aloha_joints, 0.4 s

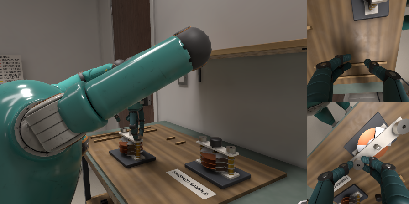R joints 139 55 -83 124 115 -81 45, 349 -39 120, 0 0 -100, 61 79 0, 18, tips 0 -19 145, 12 15 146, -12 17 147. L joints 108 82 -56 126 -70 100 -116, 398 219 125, 0 1 -100, -99 13 0, 29, tips 0 24 146, 12 -23 147, -12 -22 147. Torso joints 382. Base. Camera 40 -736 346, 47 87 -15, 87 -48 -4
[1.893, 1.439, -0.969, 2.196, -1.227, 1.746, -2.017, 0.23, 0.000, 0.024, 0.146, 0.012, -0.023, 0.147, -0.012, -0.022, 0.147, 2.422, 0.952, -1.451, 2.160, 2.013, -1.421, 0.778, 0.14, 0.000, -0.019, 0.145, 0.012, 0.015, 0.146, -0.012, 0.017, 0.147, 0.382, 0.000, 0.000, 0.000]

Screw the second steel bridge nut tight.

[1.894, 1.439, -0.968, 2.196, -1.226, 1.747, -2.017, 0.23, 0.000, 0.024, 0.146, 0.012, -0.023, 0.147, -0.012, -0.023, 0.147, 2.555, 0.946, -1.599, 2.151, 2.072, -1.322, 1.707, 0.02, 0.000, -0.010, 0.142, 0.012, 0.010, 0.144, -0.012, 0.011, 0.145, 0.382, 0.000, 0.000, 0.000]
